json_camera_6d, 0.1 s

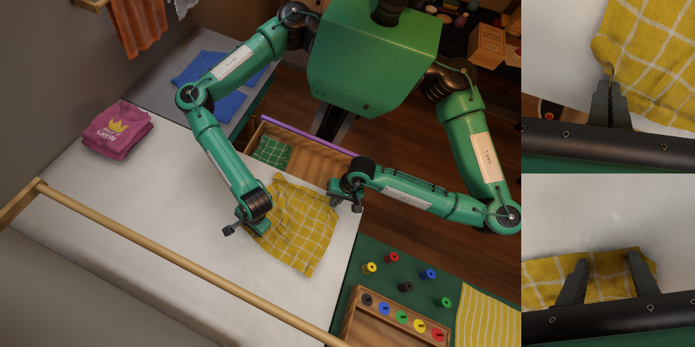R -33 185 895, -10 50 86, -75 -61 27, 46. L 262 106 960, -16 54 83, -97 -23 -4, 2. Base. Camera 1664, 9 -49 -87
{"right": {"position": [-0.033, 0.185, 0.895], "rotation": [-0.659, 0.617, -0.430, -0.746, -0.609, 0.269], "gripper": 0.046}, "left": {"position": [0.262, 0.106, 0.960], "rotation": [-0.172, 0.809, -0.562, -0.972, -0.233, -0.038], "gripper": 0.002}, "base": [0.000, 0.000, 0.000]}

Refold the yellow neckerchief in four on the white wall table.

{"right": {"position": [-0.033, 0.185, 0.895], "rotation": [-0.658, 0.618, -0.430, -0.747, -0.609, 0.269], "gripper": 0.043}, "left": {"position": [0.262, 0.106, 0.960], "rotation": [-0.172, 0.809, -0.562, -0.972, -0.233, -0.038], "gripper": 0.005}, "base": [0.000, 0.000, 0.000]}
